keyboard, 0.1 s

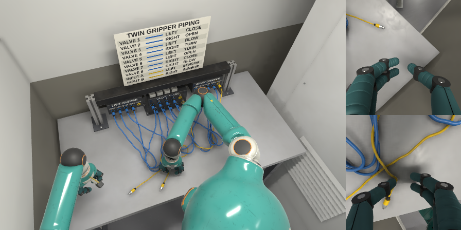R 18 1096 451, 1 100 1, 100 -1 6, 26, tips 0 -22 145, 12 21 147, -12 21 146. L -290 927 318, -1 100 0, -55 0 -83, 15, tips 0 17 146, 12 -16 146, -12 -15 147. Base. Camera 1128, 2 82 58, 100 -2 0

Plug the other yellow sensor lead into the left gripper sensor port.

R> a6 r2 s10 e5
